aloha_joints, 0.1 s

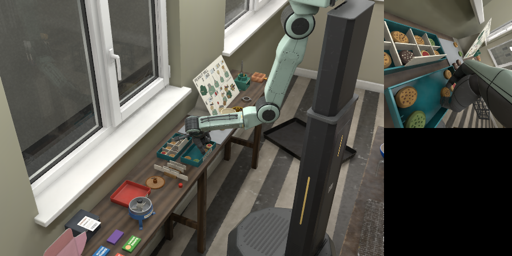R joints -35 6 75 -37 -97 84, 445 105 24, -25 -18 -95, 59 -81 0, 16, tips 19 32 149, 20 81 150, 8 53 81, -13 49 73. Torso joints 717. Camera -584 1530 1321, 51 -66 -55, -79 -61 -1
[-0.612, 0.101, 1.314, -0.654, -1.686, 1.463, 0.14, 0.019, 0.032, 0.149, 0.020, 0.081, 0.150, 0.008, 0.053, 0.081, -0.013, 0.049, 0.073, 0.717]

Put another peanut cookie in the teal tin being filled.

[-0.612, 0.101, 1.314, -0.654, -1.686, 1.463, 0.13, 0.019, 0.032, 0.149, 0.020, 0.081, 0.150, 0.008, 0.053, 0.082, -0.013, 0.049, 0.073, 0.717]
